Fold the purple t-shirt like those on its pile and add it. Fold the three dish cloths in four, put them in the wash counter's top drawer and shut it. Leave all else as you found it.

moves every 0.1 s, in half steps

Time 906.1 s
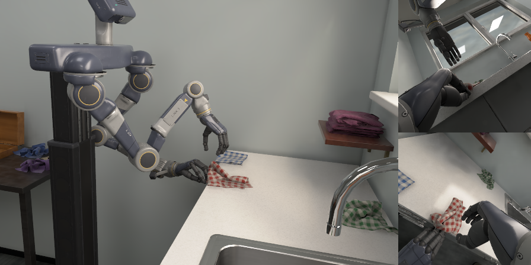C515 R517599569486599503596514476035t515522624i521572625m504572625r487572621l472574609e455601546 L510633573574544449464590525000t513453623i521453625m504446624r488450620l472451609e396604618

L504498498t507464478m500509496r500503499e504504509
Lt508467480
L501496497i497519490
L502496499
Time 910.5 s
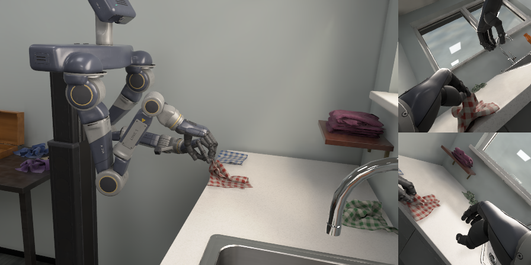C515 R506591528526597503596474509035t515522624i521572625m504572625r487572621l472574609e432616526 L514611573569552450458585531000t512450622i521455624m503446624r488454619l472451609e396605633

hold
L498500501
hold
R498500501
L500496500
L500492500
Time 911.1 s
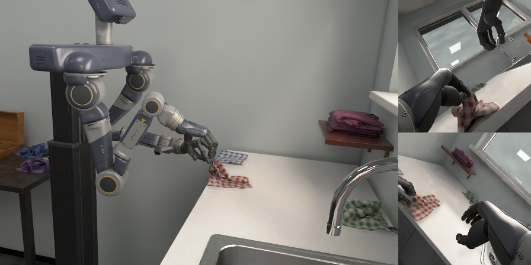C515 R507591528526597503596474509035t515522624i521572625m504572625r487572621l472574609e432616526 L514612573569552450458585531000t512450622i521455624m503446625r488454619l472451609e396605633

L503486501501500502500
L507478501
L511468499501500502500
L513460500503500501500
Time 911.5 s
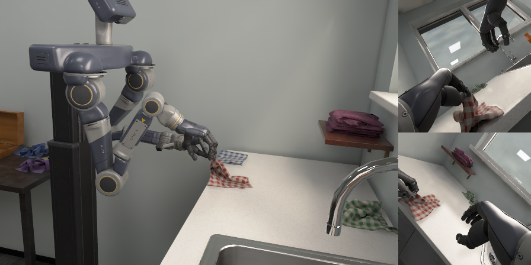C515 R507591528526597503596474509035t515522624i521572625m504572625r487572621l472574609e432616526 L516607573568554450457584532000t512450622i521455624m503446625r488454619l472451609e400606637

L515454499
L515452499e532514507
L515454499498500501500
L517452498
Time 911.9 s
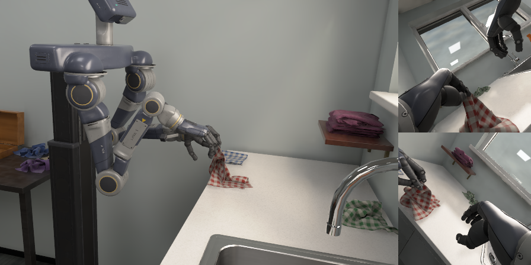C515 R507591529526597503596474509035t515522624i521572625m504572625r487572621l472574609e432616526 L520597573568554450456584532000t512450622i521455624m503446625r488454619l472451609e406610639

L519448497501500502500
L522444500504500503500
L525444501
L525444501501500502500
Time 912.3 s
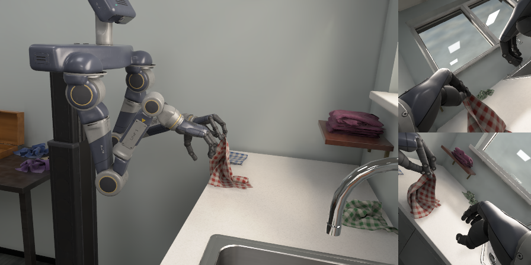C515 R506591528526597503596474509035t515522624i521572625m504572625r487572621l472574609e432616526 L525586573567556451455583534000t512450622i521455624m503446625r488454619l472451609e415614631

L522444500
L522444500
L524444499
L524444499
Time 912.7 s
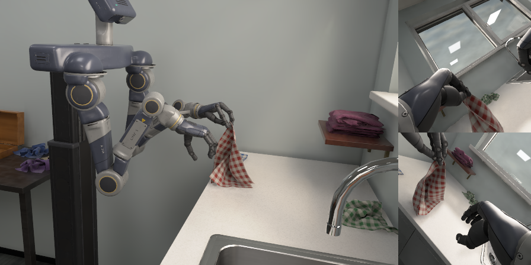C515 R507591528526597503596474509035t515522624i521572625m504572625r487572621l472574609e432616526 L531574573566557451455582534000t512450622i521455624m503446625r488454619l472451609e432618628

L524444499
L524444499
L526444498501500502500
L526444498
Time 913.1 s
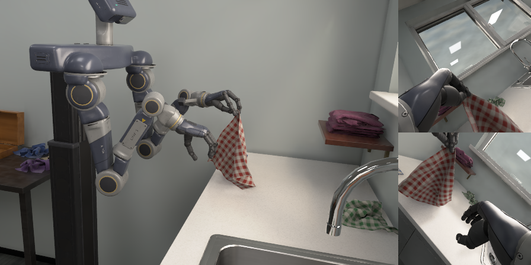C515 R507591528526597503596474509035t515522624i521572625m504572625r487572621l472574609e432616526 L537562572566557451454582534000t512450622i521455624m503446625r488454619l472451609e451617626

L524444499
L524446499
L526444498
L526446498
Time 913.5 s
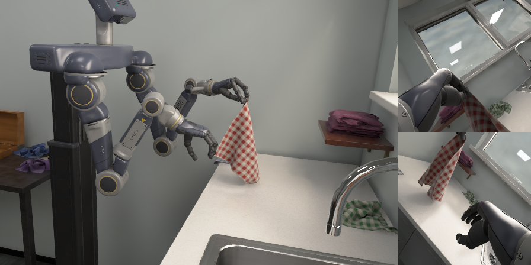C515 R507591528526597503596474509035t515522624i521572625m504572625r487572621l472574609e432616526 L543550572566557451454582534000t512450622i521455624m503446625r488454619l472451609e469611624

L522452500
L518460500
L515466499
L509476500
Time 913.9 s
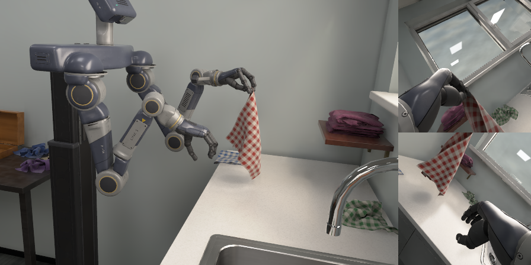C515 R507591528526597503596474509035t515522624i521572625m504572625r487572621l472574609e432616526 L548541572566557451454582534000t512450622i521455624m503446625r488454619l472451609e480605623

L504486500
L500492500
hold
L498498501
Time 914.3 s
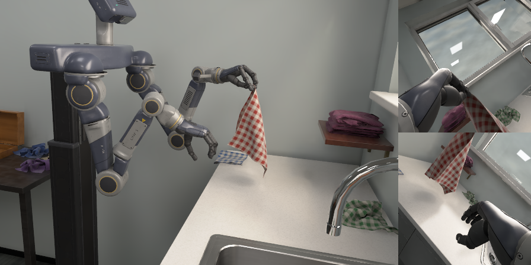C515 R507591528526597503596474509035t515522624i521572625m504572625r487572621l472574609e432616526 L549539572566557451454582534000t512450622i521455624m503446625r488454619l472451609e482604623

hold
hold
hold
hold
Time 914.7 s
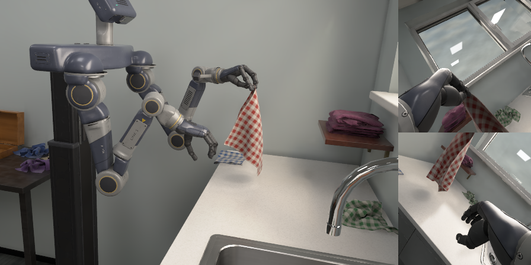C515 R507591528526597503596474509035t515522624i521572625m504572625r487572621l472574609e432616526 L549539572566557451454582534000t512450622i521455624m503446625r488454619l472451609e483604623

hold
hold
hold
hold
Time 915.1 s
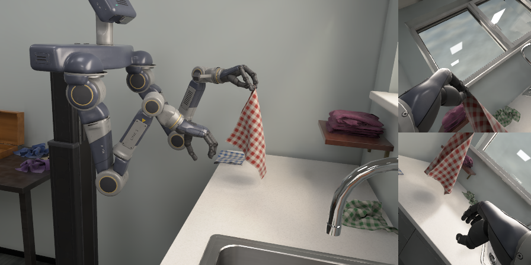C515 R507591528526597503596474509035t515522624i521572625m504572625r487572621l472574609e432616526 L549539572566557451454582534000t512450622i521455624m503446625r488454619l472451609e483604623

L497500499501500502500
hold
hold
hold
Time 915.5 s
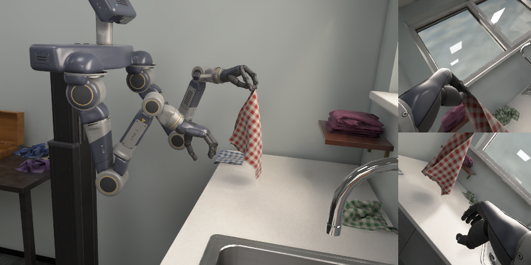C515 R507591528526597503596474509035t515522624i521572625m504572625r487572621l472574609e432616526 L549539572565558452453581534000t512450622i521455624m503446625r488454619l472451609e483603623

hold
hold
hold
hold
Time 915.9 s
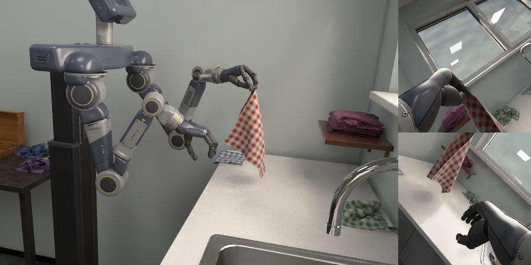C515 R507591528526597503596474509035t515522624i521572625m504572625r487572621l472574609e432616526 L549539572565558452453581534000t512450622i521455624m503446625r488454619l472451609e483603623

hold
hold
hold
hold
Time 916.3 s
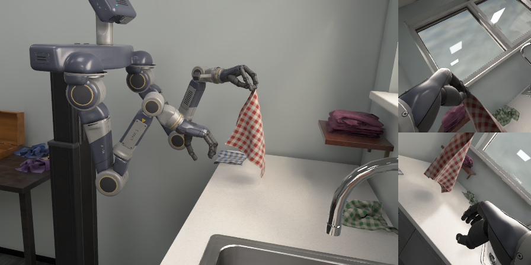C515 R507591528526597503596474509035t515522624i521572625m504572625r487572621l472574609e432616526 L549539572565558452453581534000t512450622i521455624m503446625r488454619l472451609e483603623

hold
hold
hold
hold
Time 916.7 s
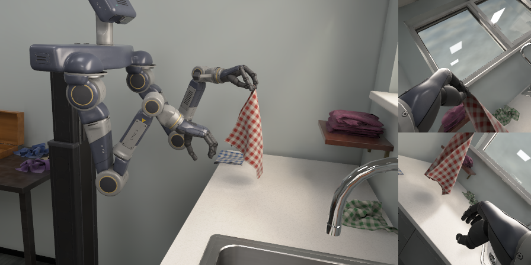C515 R507591528526597503596474509035t515522624i521572625m504572625r487572621l472574609e432616526 L549539572565558452453581534000t512450622i521455624m503446625r488454619l472451609e483603623

hold
hold
hold
hold
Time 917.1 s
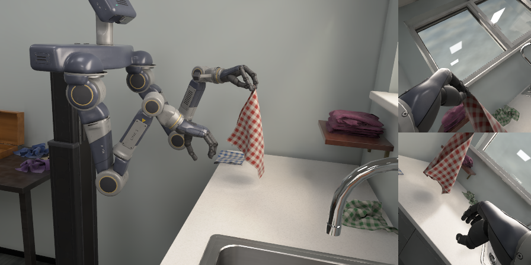C515 R507591528526597503596474509035t515522624i521572625m504572625r487572621l472574609e432616526 L549539572565558452453581534000t512450622i521455624m503446625r488454619l472451609e483603623

hold
hold
hold
hold
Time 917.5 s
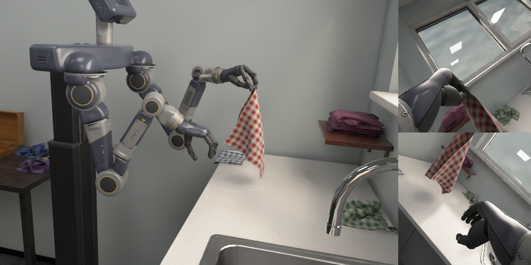C515 R507591528526597503596474509035t515522624i521572625m504572625r487572621l472574609e432616526 L549539572565558452453581534000t512450622i521455624m503446625r488454619l472451609e483603623

hold
hold
hold
hold
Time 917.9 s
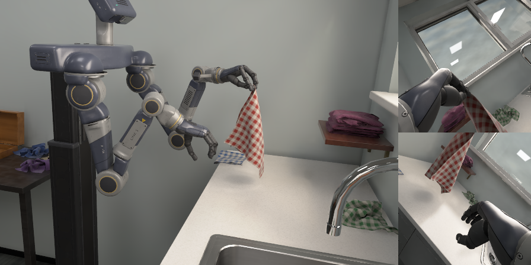C515 R507591528526597503596474509035t515522624i521572625m504572625r487572621l472574609e432616526 L549539572565558452453581534000t512450622i521455624m503446625r488454619l472451609e483603623

hold
hold
hold
hold
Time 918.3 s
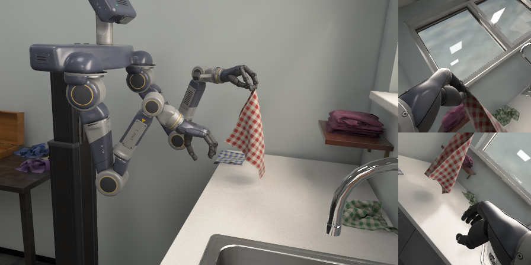C515 R507591528526597503596474509035t515522624i521572625m504572625r487572621l472574609e432616526 L549539572565558452453581534000t512450622i521455624m503446625r488454619l472451609e483603623

hold
hold
hold
hold
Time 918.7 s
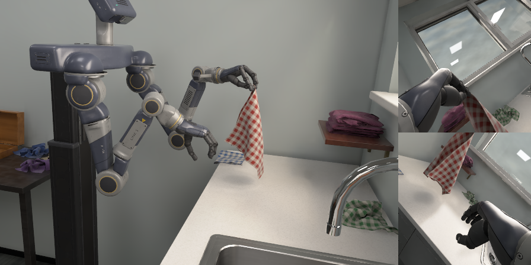C515 R507591528526597503596474509035t515522624i521572625m504572625r487572621l472574609e432616526 L549539572565558452453581534000t512450622i521455624m503446625r488454619l472451609e483603623

hold
hold
hold
hold
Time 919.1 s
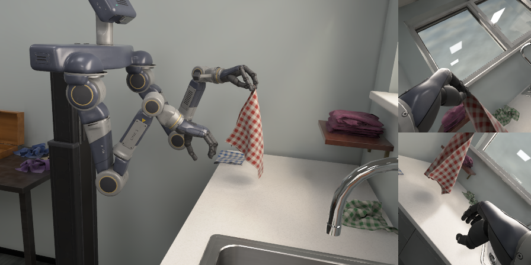C515 R507591528526597503596474509035t515522624i521572625m504572625r487572621l472574609e432616526 L549539572565558452453581534000t512450622i521455624m503446625r488454619l472451609e483603623

hold
hold
hold
hold
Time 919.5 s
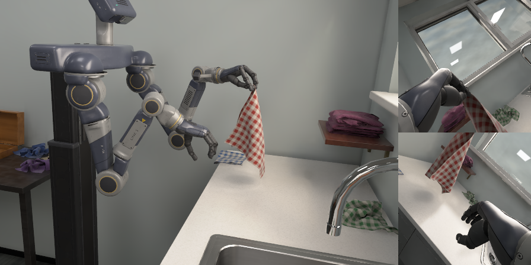C515 R507591528526597503596474509035t515522624i521572625m504572625r487572621l472574609e432616526 L549539572565558452453581534000t512450622i521455624m503446625r488454619l472451609e483603623

hold
hold
hold
hold
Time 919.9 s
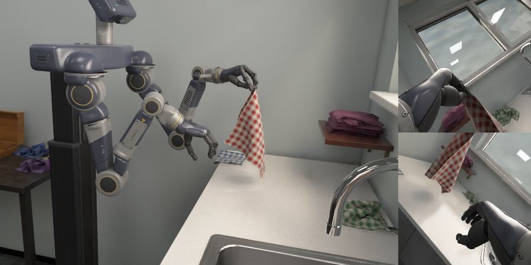C515 R507591528526597503596474509035t515522624i521572625m504572625r487572621l472574609e432616526 L549539572565558452453581534000t512450622i521455624m503446625r488454619l472451609e483603623

hold
hold
hold
hold
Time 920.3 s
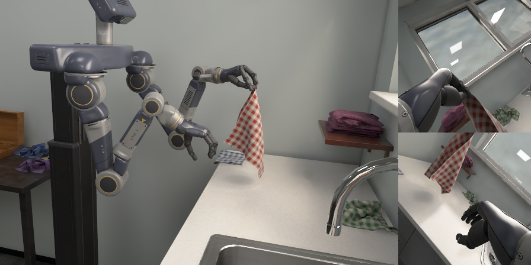C515 R507591528526597503596474509035t515522624i521572625m504572625r487572621l472574609e432616526 L549539572565558452453581534000t512450622i521455624m503446625r488454619l472451609e483603623

hold
hold
hold
hold
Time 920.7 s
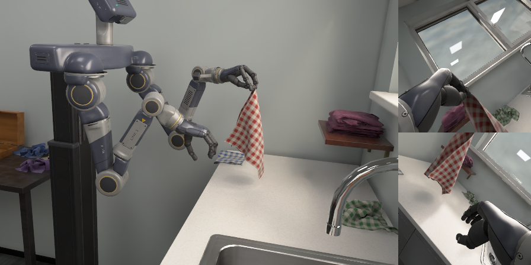C515 R507591528526597503596474509035t515522624i521572625m504572625r487572621l472574609e432616526 L549539572565558452453581534000t512450622i521455624m503446625r488454619l472451609e483603623

hold
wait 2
Rt500499500i500501500m500501500r500501500l500501500
R498498501502500499500t500495500i500505500m500505500r500505500l500505500
R497498504505502497500
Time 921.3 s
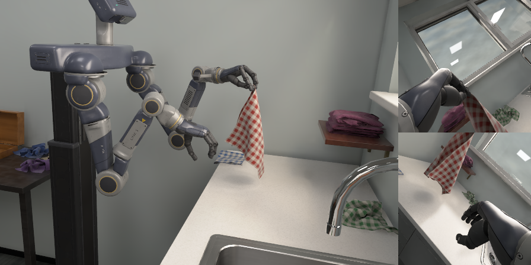C515 R507591529526596503596474509038t515520624i521573625m504573625r487573621l472576609e432616526 L549539572565558452453581534000t512450622i521455624m503446625r488454619l472451609e483603623

R496496506510506497500r500504500
R495496509513508496500
R495494513519510493500
R495494518524512490500
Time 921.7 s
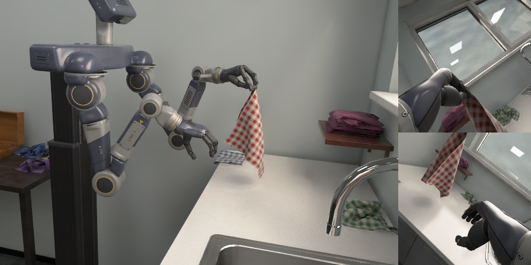C515 R506590531530595512595470500045t515517624i521577625m504577625r487577621l472579609e428616526 L549539572565558452453581534000t512450622i521455624m503446625r488454619l472451609e483603623

R497494521528516489500
R498494523530518490500
R500494527530516490500
R501496529530516488500
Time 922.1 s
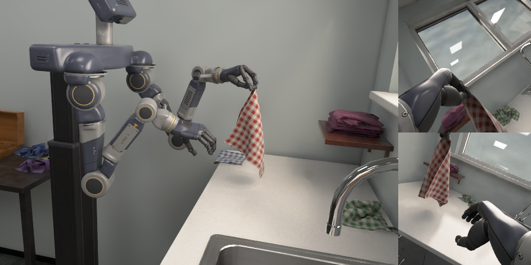C515 R507589536539588528592465482045t515517624i521577625m504577625r487577621l472579609e419618526 L549539572565558452453581534000t512450622i521455624m503446625r488454619l472451609e483603623

R502498530530518488500
R502498530530518490500
R502498530530516490500
R502498532530516490500
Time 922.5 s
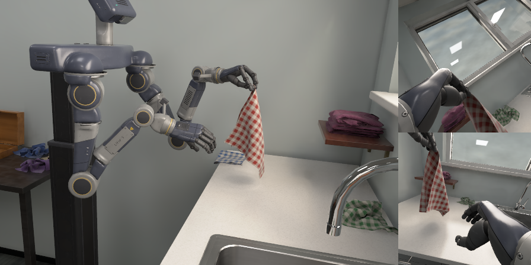C515 R508588544551576540585464462045t515517624i521577625m504577625r487577621l472579609e408618524 L549539572565558452453581534000t512450622i521455624m503446625r488454619l472451609e483603623

R503500534530518490500
R504500536530518488500
R504502536531518487500
R505502538532518489500
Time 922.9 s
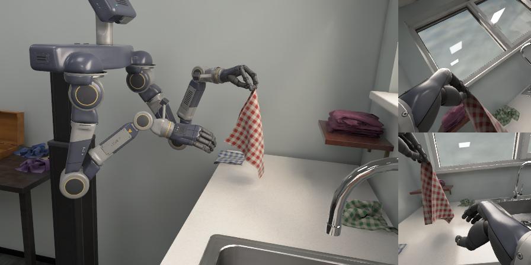C515 R510588551563561549576468443045t515517624i521577625m504577625r487577621l472579609e401617520 L549539572565558452453581534000t512450622i521455624m503446625r488454619l472451609e483603623

R505502538530516490500
R508502539530516490500
R509502540532518489500
R512502543532518489500
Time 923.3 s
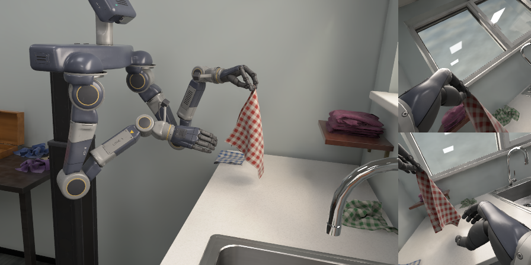C515 R512588560573544552565477428045t515517624i521577625m504577625r487577621l472579609e402617519 L549539572565558452453581534000t512450622i521455624m503446625r488454619l472451609e483603623

R517504543530518490500
R519504544530516490500
R519504544530516488500
R520504541526516489500
